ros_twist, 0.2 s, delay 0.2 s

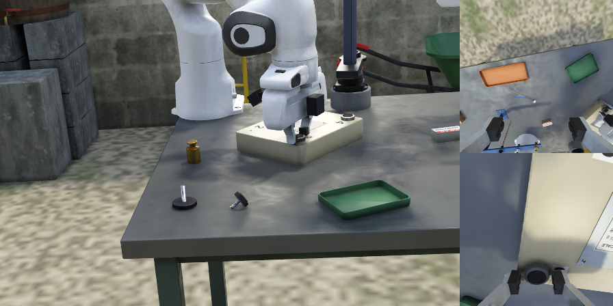R 399 -65 58, 0 0 -100, -95 32 0, 38. L 623 293 300, 0 0 -100, 0 -100 0, 80. Camera 1753 177 504, -91 -26 -33, -25 97 -8

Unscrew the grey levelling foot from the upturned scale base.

right_twist: {linear: {x: 0.005, y: 0.000, z: -0.001}, angular: {x: 0.00, y: 0.01, z: -2.01}}
right_gripper: {position: 0.038}
left_twist: {linear: {x: 0.000, y: 0.000, z: 0.000}, angular: {x: 0.00, y: 0.00, z: 0.00}}
left_gripper: {position: 0.080}
